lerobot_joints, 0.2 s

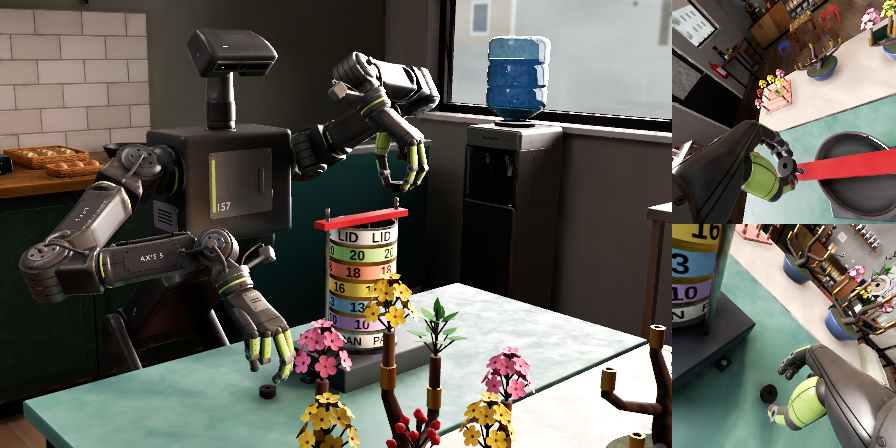R joints 49 53 -53 114 44 -73 43, 501 -219 53, 0 0 -100, 99 16 0, 45, tips 15 17 125, 24 77 125, 6 77 125, -10 40 66, -22 39 60. L joints 123 25 -93 97 85 -98 89, 493 88 340, -1 0 -100, -93 -36 1, 22, tips 15 -27 124, 24 -63 125, 6 -64 125, -10 -42 56, -22 -41 51. Torso joints 310. Base. Camera 1531 -946 587, -74 63 -22, 65 76 1
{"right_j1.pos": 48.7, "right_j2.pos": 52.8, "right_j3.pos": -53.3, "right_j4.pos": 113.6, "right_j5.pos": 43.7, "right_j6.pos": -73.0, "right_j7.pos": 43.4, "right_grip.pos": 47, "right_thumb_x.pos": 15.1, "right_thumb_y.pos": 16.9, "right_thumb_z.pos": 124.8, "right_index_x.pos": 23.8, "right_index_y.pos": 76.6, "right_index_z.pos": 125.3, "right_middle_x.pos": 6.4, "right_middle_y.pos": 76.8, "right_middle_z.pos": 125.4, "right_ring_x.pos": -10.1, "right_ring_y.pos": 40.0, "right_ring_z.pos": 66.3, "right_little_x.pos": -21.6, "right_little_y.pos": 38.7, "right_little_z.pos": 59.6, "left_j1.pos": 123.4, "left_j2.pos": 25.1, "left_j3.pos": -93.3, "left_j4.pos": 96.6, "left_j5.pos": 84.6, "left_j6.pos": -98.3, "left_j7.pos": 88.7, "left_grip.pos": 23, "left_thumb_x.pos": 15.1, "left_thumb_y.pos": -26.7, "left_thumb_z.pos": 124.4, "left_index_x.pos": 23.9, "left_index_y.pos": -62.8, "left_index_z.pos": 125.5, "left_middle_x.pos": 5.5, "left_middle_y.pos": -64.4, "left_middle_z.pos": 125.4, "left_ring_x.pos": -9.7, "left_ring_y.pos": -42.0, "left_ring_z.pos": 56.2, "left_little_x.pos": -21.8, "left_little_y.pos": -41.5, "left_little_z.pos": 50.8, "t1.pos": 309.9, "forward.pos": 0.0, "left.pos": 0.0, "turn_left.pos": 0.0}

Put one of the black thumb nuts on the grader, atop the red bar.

{"right_j1.pos": 48.7, "right_j2.pos": 52.8, "right_j3.pos": -53.3, "right_j4.pos": 113.6, "right_j5.pos": 43.7, "right_j6.pos": -73.0, "right_j7.pos": 43.4, "right_grip.pos": 47, "right_thumb_x.pos": 15.1, "right_thumb_y.pos": 17.1, "right_thumb_z.pos": 124.8, "right_index_x.pos": 23.7, "right_index_y.pos": 76.8, "right_index_z.pos": 125.3, "right_middle_x.pos": 6.4, "right_middle_y.pos": 76.8, "right_middle_z.pos": 125.3, "right_ring_x.pos": -10.2, "right_ring_y.pos": 40.1, "right_ring_z.pos": 66.0, "right_little_x.pos": -21.4, "right_little_y.pos": 38.7, "right_little_z.pos": 59.7, "left_j1.pos": 122.5, "left_j2.pos": 25.5, "left_j3.pos": -93.7, "left_j4.pos": 97.8, "left_j5.pos": 83.8, "left_j6.pos": -97.8, "left_j7.pos": 89.6, "left_grip.pos": 7, "left_thumb_x.pos": 16.0, "left_thumb_y.pos": -42.0, "left_thumb_z.pos": 120.4, "left_index_x.pos": 22.6, "left_index_y.pos": -55.6, "left_index_z.pos": 123.3, "left_middle_x.pos": 5.5, "left_middle_y.pos": -56.7, "left_middle_z.pos": 122.6, "left_ring_x.pos": -9.8, "left_ring_y.pos": -42.1, "left_ring_z.pos": 56.0, "left_little_x.pos": -21.4, "left_little_y.pos": -41.2, "left_little_z.pos": 51.2, "t1.pos": 309.9, "forward.pos": -0.1, "left.pos": 0.0, "turn_left.pos": 0.0}
